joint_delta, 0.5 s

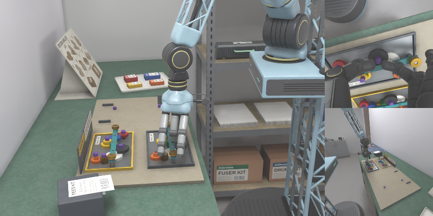R joints -53 33 -15 126 24 23 -62, 458 340 57, 1 3 -100, 18 98 3, 11, tips 0 -19 158, 30 111 167, 0 15 161, -30 110 168. Torso joints 522. Base. Camera 407 1512 639, 8 -92 -37, -100 -7 -3

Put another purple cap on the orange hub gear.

R569462492540491496471510t500496499i500512491m500506499r500513490 B500500500
